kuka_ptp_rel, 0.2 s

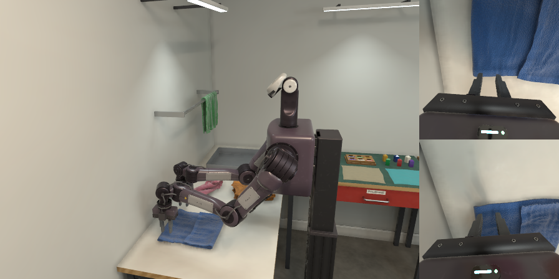R joints 35 -5 -19 64 40 -100 -111, 596 -128 865, 0 0 -100, -100 0 0, 29. L joints 34 -5 -19 64 39 -100 -109, 594 119 863, 1 0 -100, -100 -1 -1, 29. Torso joints 776. Base. Camera 41 1268 1713, 26 -92 -31, -97 -26 -4

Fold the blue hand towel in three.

R: PTP_REL {A1 -0.24, A2 0.18, A3 -0.26, A4 0.57, A5 0.15, A6 -0.26, A7 0.02}
L: PTP_REL {A1 -0.24, A2 0.18, A3 -0.25, A4 0.57, A5 0.14, A6 -0.26, A7 0.02}
SET_base({forward 0.4, left 0.0, turn_left -0.01})
